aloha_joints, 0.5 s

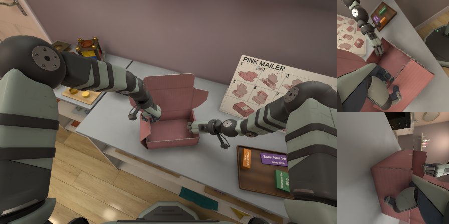R joints 99 21 7 95 -41 6 -129, 511 -128 33, 59 10 -80, -10 99 6, 4, tips 15 32 103, 20 47 104, 4 49 103, -10 49 102. L joints 119 5 27 92 12 -26 -82, 492 83 124, -2 37 -93, -9 93 37, 0, tips 14 -26 91, 17 -39 91, 5 -38 53, -8 -37 47. Torso joints 767. Base. Head 0 54. Camera 123 -1 711, 58 0 -81, 0 -100 0
[2.083, 0.090, 0.469, 1.599, 0.211, -0.451, -1.438, 0.00, 0.014, -0.026, 0.091, 0.017, -0.039, 0.091, 0.005, -0.038, 0.053, -0.008, -0.037, 0.047, 1.735, 0.369, 0.127, 1.650, -0.720, 0.101, -2.247, 0.05, 0.015, 0.032, 0.103, 0.020, 0.047, 0.104, 0.004, 0.049, 0.103, -0.010, 0.049, 0.102, 0.767, 0.000, 0.000, 0.000, 0.000, 0.949]

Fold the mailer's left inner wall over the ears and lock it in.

[2.102, 0.487, 0.382, 1.698, 0.013, -0.497, -1.698, 0.04, 0.014, -0.023, 0.091, 0.016, -0.042, 0.092, 0.005, -0.038, 0.053, -0.008, -0.037, 0.047, 1.691, 0.369, 0.132, 1.608, -0.729, 0.089, -2.256, 0.00, 0.017, 0.058, 0.089, 0.017, 0.033, 0.097, 0.004, 0.043, 0.101, -0.010, 0.046, 0.101, 0.766, 0.000, 0.000, 0.000, -0.001, 0.949]
